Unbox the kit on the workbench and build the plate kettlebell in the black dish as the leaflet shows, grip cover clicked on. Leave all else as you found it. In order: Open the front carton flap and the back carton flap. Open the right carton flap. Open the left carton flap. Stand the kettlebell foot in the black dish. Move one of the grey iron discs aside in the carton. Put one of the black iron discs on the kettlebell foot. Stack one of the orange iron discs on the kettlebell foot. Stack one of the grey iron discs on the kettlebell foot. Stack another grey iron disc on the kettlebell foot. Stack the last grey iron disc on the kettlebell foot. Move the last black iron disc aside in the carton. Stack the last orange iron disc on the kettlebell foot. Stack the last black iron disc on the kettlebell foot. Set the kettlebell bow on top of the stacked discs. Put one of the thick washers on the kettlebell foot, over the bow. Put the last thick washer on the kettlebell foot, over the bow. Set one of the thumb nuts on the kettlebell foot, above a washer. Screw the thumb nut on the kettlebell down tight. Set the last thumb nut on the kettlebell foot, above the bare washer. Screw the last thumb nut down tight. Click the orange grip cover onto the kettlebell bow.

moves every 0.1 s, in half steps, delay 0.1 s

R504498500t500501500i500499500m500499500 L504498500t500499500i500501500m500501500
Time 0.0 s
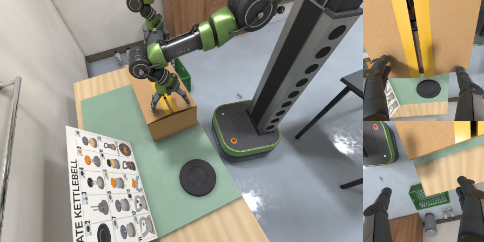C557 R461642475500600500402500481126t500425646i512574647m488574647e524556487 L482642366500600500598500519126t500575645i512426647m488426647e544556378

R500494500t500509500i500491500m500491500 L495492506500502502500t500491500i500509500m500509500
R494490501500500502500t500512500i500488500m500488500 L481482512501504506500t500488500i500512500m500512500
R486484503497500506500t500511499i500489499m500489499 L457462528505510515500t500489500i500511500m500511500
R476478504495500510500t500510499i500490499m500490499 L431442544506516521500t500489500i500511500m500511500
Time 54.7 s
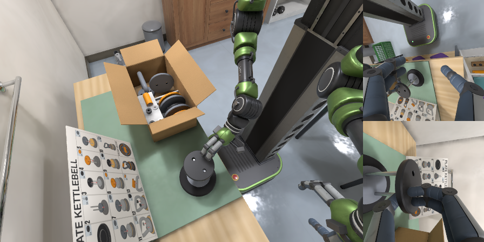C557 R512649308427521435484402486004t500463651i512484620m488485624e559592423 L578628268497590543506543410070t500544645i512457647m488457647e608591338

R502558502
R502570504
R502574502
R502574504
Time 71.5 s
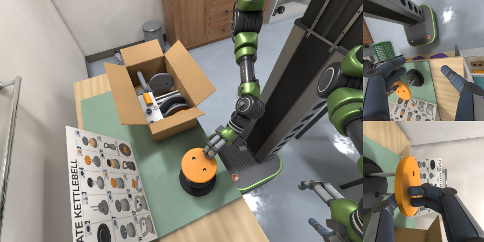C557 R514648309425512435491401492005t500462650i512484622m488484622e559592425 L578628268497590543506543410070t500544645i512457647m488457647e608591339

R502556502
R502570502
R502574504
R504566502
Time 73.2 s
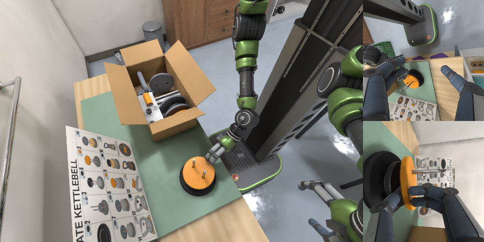C557 R518668313425512435491401492013t500456650i512486624m488486624e559591415 L578628268497590543506543410070t500544645i512457647m488457647e608591339

R553472553t500498497i500539517m500539517
R551452553t500512496i500532505m500534505
R544432541t500517497i500524502
R533432531t500509498
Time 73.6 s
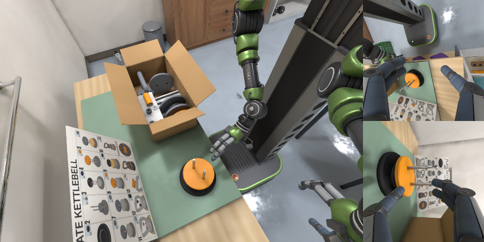C557 R526663320425512435491401492055t500457646i512529646m488529647e559592426 L578628268497590543506543410070t500544645i512457647m488457647e608591338

R520450520t500502500
Rt500499501
hold
hold
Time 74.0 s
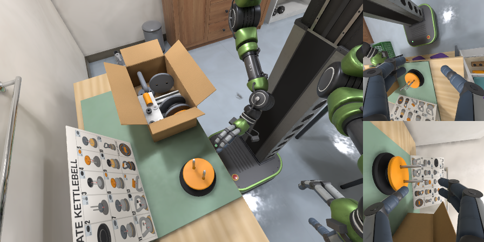C557 R530655324425512435491401492059t500461645i512537647m488538647e558592434 L578628268497590543506543410070t500544645i512457647m488457647e608591338

hold
R502500502
hold
R500484502503504494500t500508500i500491500m500492500
R494454503510512485500t500512500i500488500m500488500
R491426505517520473500t500512500i500488500m500488500
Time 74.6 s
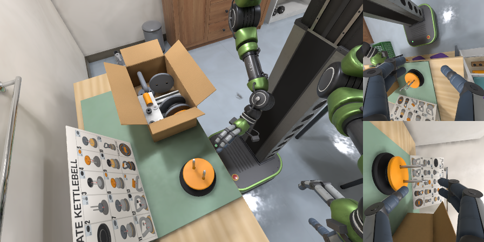C557 R530655324425513435491401491057t500462645i512536647m488536647e558592434 L578628268497590543506543410070t500544645i512457647m488457647e608591338

R489410507521524468500t500512500i500487500m500488500
R489406509522526464500t500503499i500497499m500497499
R485408513522526464500t500514496i500489497m500489497
R480414518520530464500t500503500i500499500m500498500
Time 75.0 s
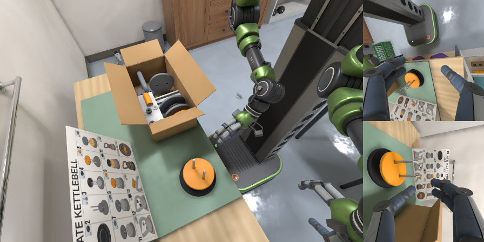C557 R528643325421531447474405484029t500476645i512522647m488523647e558592436 L578628268497590543506543410070t500544645i512457647m488457647e608591338

R473424528515532465500t500511497i500490498m500491498
R464436539511538469500t500498502i500500501m500500501
R457448550507540471500t500506499i500495499m500495499
R450460559505544474500t500514494i500489496m500489496
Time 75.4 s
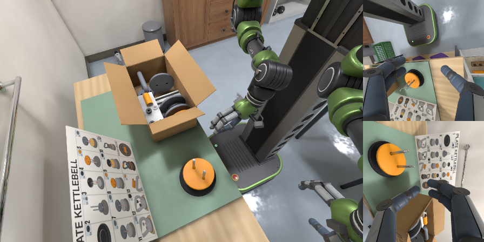C557 R524630329422551464452414481014t500485643i512515645m488516645e559592432 L578628268497590543506543410070t500544645i512457647m488457647e608591338

R447470565502544476500t500497501i500503501m500502501
R445476569500546478500i500506502
R443480573500546478500m500507503
R441482573500546480500
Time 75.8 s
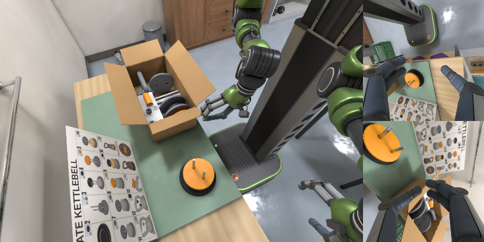C557 R515625339424563484437423493013t500485644i512515646m488515645e560592431 L578628268497590543506543410070t500544645i512457647m488457647e608591338

R441484573500546480500
R441482573498548480500
R443482573498548480500
R443482573498546480500
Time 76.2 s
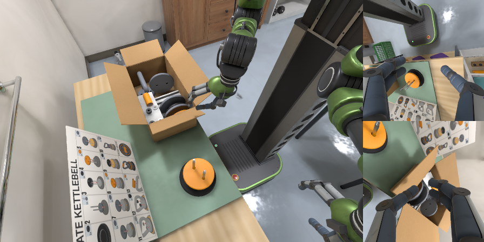C557 R506623351431572502428431511019t500481645i512518646m488518646e560592430 L578628268497590543506543410070t500544645i512457647m488457647e608591338

R443486573498546480500
R445488571494546481500
R449492567490546483500
R454496564488544483500
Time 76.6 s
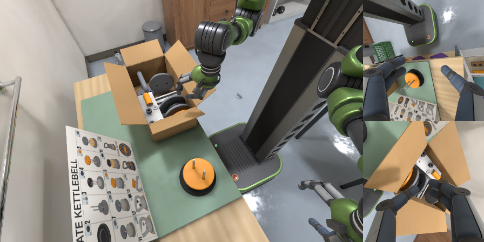C557 R496620363443580518426440532019t500481645i512518646m488518646e560592428 L578628268497590543506543410070t500544645i512457647m488457647e608591338

R458502560486544483500
R462508555484542478500
R467514551484542476500
R471520545482540474500
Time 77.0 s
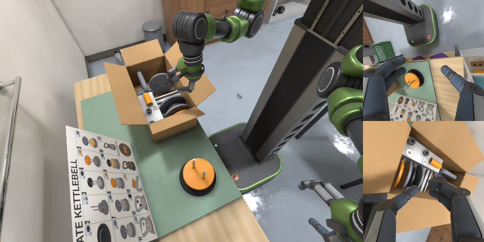C557 R489621373457587524431452554019t500481645i512518646m488518646e559592427 L578628268497590543506543410070t500544645i512457647m488457647e608591338

R476524542482538474500
R480528538480536474500
R482530536478536476500
R486532537476536478500
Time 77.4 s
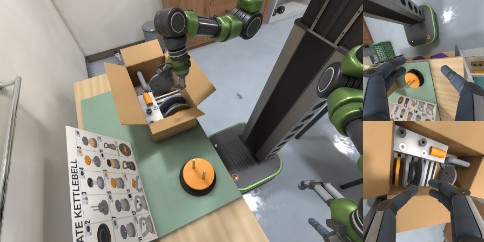C557 R485625380476595522439468573019t500481645i512518646m488518646e557592425 L578628268497590543506543410070t500544645i512457647m488457647e608591338

R487536535474536479500
R487548535470534479500
R487566535466528479500
R487580533464520478500
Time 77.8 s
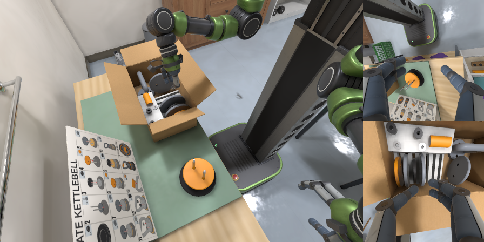C557 R483631385492599511453487587019t500481645i512518646m488518646e557592426 L578628268497590543506543410070t500544645i512457647m488457647e608591338

R489590529464510480500
R492576521469504487500
R497548514
hold
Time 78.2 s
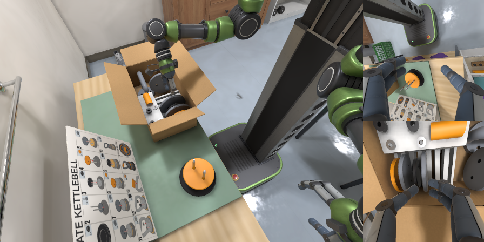C557 R481645389505599491460510591019t500481645i512518646m488518646e556592426 L578628268497590543506543410070t500544645i512457647m488457647e608591338

hold
hold
hold
R502510496516500506500
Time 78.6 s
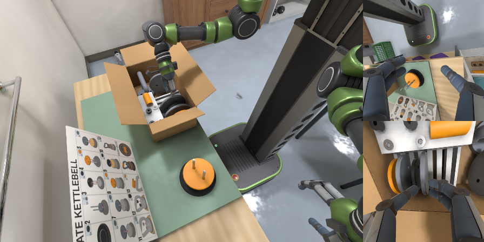C557 R481647390505599487460514591019t500481645i512518646m488518646e556592426 L578628268497590543506543410070t500544645i512457647m488457647e608591339

R505522492529500511500
R505530490537500516500
R505532490535500515500
R505532494523500512500
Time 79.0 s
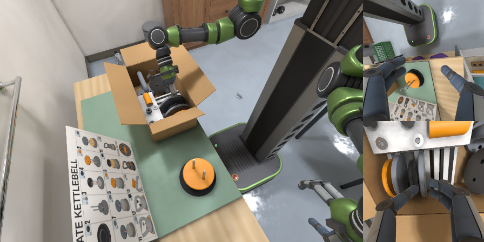C557 R481650389501600500460501592019t500481645i512518646m488518646e557592426 L577628268497590543506543410070t500544645i512457647m488457647e608591338

R504532498
R502524500504500502500
hold
hold
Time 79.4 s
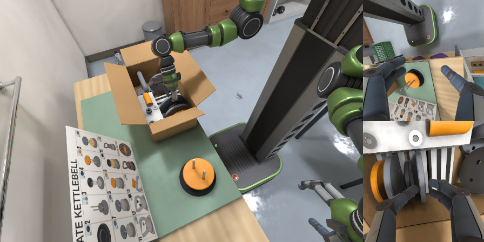C557 R481655389496599510460489591019t500481645i512518646m488518646e558592426 L578628268497590543506543410070t500544645i512457647m488457647e608591338

R502500502
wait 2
R502498500t500504500i500496500m500495500
R502500498
Rt500504500i500495500m500495500
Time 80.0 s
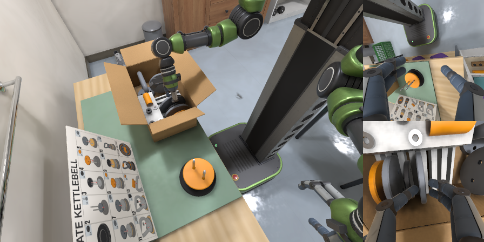C557 R481656389496599510460489591018t500482645i512517646m488517647e558592426 L578628268497590543506543410070t500544645i512457647m488457647e608591338

R502500498t500504500i500495500m500495500
Rt500504500i500495500m500495500
R502498500t500499500i500499500m500499500
Rt500511495i500491496m500491496
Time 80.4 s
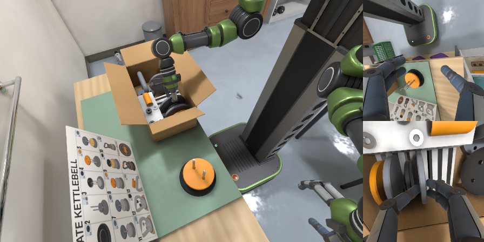C557 R481656388496599510460489591009t500486646i512512647m488512647e558592426 L578628268497590543506543410070t500544645i512457647m488457647e608591338

Rt500523488i500482492m500482491
Rt500531481i500476487m500475487
Rt500529482m500476487
Ri500476487m500475487
R502496500t500528483
R502494500
hold
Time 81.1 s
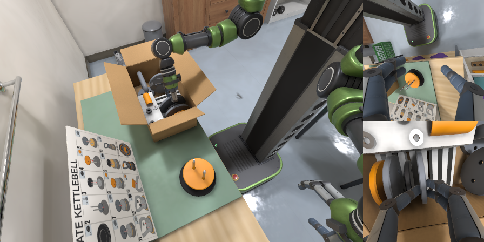C557 R481656388496599510460489591005t500488644i512511646m488511646e558592426 L578628268497590543506543410070t500544645i512457647m488457647e608591338

hold
R502468500
R502442500
R500418502
R499408506
R496430516
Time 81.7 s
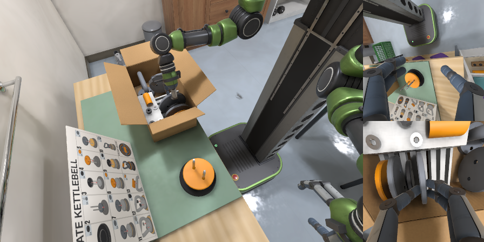C557 R481650388496599510460489591005t500488644i512511646m488511646e558592427 L577628268497590543506543410070t500544645i512457647m488457647e608591339

R494458523
R494490522
R495504514
R499506506
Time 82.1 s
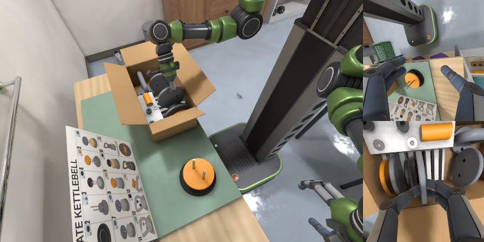C557 R480643391496599510460490591005t500488644i512511646m488511646e558592426 L578628268497590543506543410070t500544645i512457647m488457647e608591339

hold
hold
hold
R502502500t500521489i500481491m500481491
